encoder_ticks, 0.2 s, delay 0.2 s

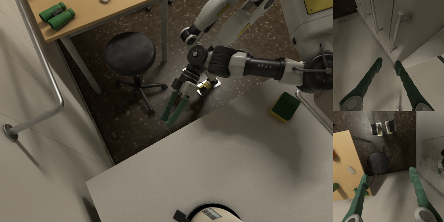R joints 167 1 -91 97 -84 43 -172, 434 17 393, 0 0 -100, 0 100 0, 124. L joints 73 66 -62 121 -19 -77 60, 639 466 102, 76 40 -51, 4 76 65, 40. Torso joints 360. Camera 776 689 805, -20 -33 -92, -87 50 0
3948,2062,1012,3150,1096,2542,87,124,2880,2794,1343,3430,1833,1167,2730,40,360

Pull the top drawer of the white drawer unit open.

3950,2062,1013,3150,1096,2543,89,124,3038,2728,1113,3317,1908,1088,2701,40,360
